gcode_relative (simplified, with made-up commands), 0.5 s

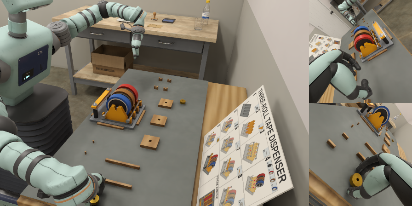R 613 -419 26, 0 0 -100, 0 100 0, 41, tips 13 13 105, 20 66 105, 6 66 105. L 511 251 174, 0 0 -100, -32 95 0, 15, tips 14 -20 91, 14 -58 91, 5 -37 62. Base. Camera 853 -788 621, -18 82 -54, 97 25 5

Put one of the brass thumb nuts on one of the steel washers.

T1 G91 G1 X-0.2 Y-0.6 Z-1.1 A0.0 B0.0 C0.0 S30.6
T1 M100 (thumb) -0.1 5.3 0.0
T1 M100 (index) 0.0 -5.2 0.0
T1 M100 (middle) 0.0 -5.1 0.0
T2 G91 G1 X0.0 Y0.0 Z0.0 A0.0 B0.0 C0.0 S15.1
